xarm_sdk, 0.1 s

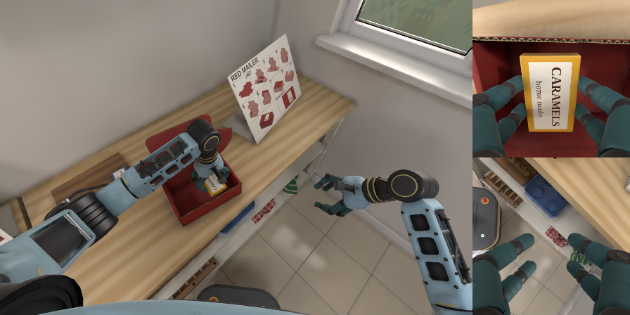R 418 -221 127, 24 50 -83, 96 0 28, 36, tips 19 -26 131, 19 26 131, -19 27 131, -19 -27 131. L 464 125 78, -2 1 -100, -63 77 1, 52, tips 19 33 130, 19 -35 131, -19 -35 131, -19 34 131. Base. Head 6 54. Camera 127 6 690, 58 6 -81, 10 -99 0
right.set_servo_cartesian([418.4, -221.5, 127.1, 161.6, -28.7, 98.8])
right.set_gripper_position(273)
right.move_thumb(18.7, -26.1, 131.0)
right.move_index(18.6, 26.0, 131.0)
right.move_middle(-18.6, 26.6, 131.5)
right.move_ring(-18.6, -26.5, 131.4)
left.set_servo_cartesian([464.2, 124.8, 78.2, 179.2, -0.5, -140.8])
left.set_gripper_position(396)
left.move_thumb(18.6, 33.2, 130.3)
left.move_index(18.6, -35.0, 131.0)
left.move_middle(-18.6, -34.5, 131.0)
left.move_ring(-18.6, 33.7, 130.8)
base.move(0.0, 0.0, 0.0)
head.move(5.8, 53.9)

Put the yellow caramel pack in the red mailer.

right.set_servo_cartesian([418.2, -221.1, 127.3, 161.6, -28.7, 98.8])
right.set_gripper_position(276)
right.move_thumb(18.7, -25.7, 130.8)
right.move_index(18.6, 26.0, 130.7)
right.move_middle(-18.6, 26.5, 131.5)
right.move_ring(-18.6, -26.4, 131.4)
left.set_servo_cartesian([466.4, 123.3, 27.7, 180.1, 0.1, -141.8])
left.set_gripper_position(279)
left.move_thumb(18.6, 18.9, 127.3)
left.move_index(18.6, -10.0, 125.0)
left.move_middle(-18.6, -10.5, 125.0)
left.move_ring(-18.6, 9.8, 124.8)
base.move(0.0, 0.1, 0.0)
